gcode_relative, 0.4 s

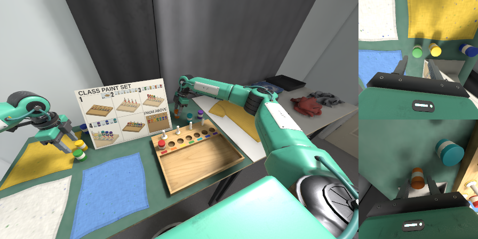R 714 -264 46, 1 28 -96, -100 0 -1, 46. L 604 274 111, 1 -1 -100, 98 -17 1, 56. Base. Camera 134 -33 532, 69 -29 -66, -39 -92 0

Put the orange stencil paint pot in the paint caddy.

T1 G91 G1 X0.0 Y-0.2 Z-3.3 A-0.1 B0.1 C0.0 S42.9
